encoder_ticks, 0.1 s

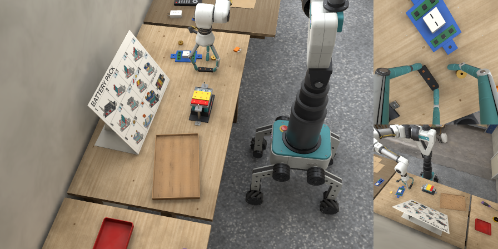R joints 110 32 -117 123 90 -68 -121, 497 -58 811, 0 0 -100, -87 -49 0, 73, tips 0 -45 199, 33 19 199, -38 24 199. Torso joints 281. Base. Camera 269 1323 2176, 15 -60 -79, -98 -17 -6
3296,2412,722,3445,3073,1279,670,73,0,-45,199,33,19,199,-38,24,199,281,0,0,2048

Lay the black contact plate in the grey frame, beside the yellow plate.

3308,2415,730,3449,3088,1270,666,58,0,-39,198,32,19,198,-32,18,199,281,0,0,2048
